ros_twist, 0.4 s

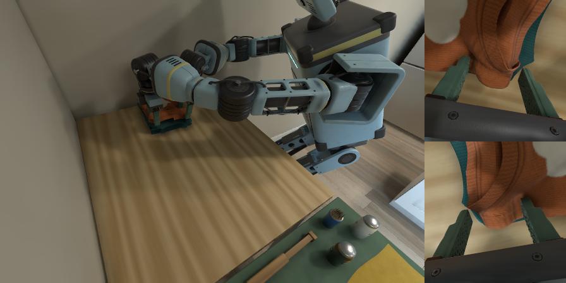R 585 127 61, 16 1 -99, 60 -79 9, 63. L 692 196 64, 5 -8 -100, -60 80 -9, 63. Base. Camera 439 807 536, 1 -73 -68, -99 -9 8

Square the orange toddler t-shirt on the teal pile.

right_twist: {linear: {x: -0.001, y: 0.001, z: 0.052}, angular: {x: 0.00, y: 0.00, z: 0.00}}
right_gripper: {position: 0.063}
left_twist: {linear: {x: 0.000, y: 0.000, z: 0.051}, angular: {x: 0.00, y: 0.00, z: 0.00}}
left_gripper: {position: 0.063}
cmd_vel: {linear: {x: 0.000, y: 0.000}, angular: {z: 0.000}}
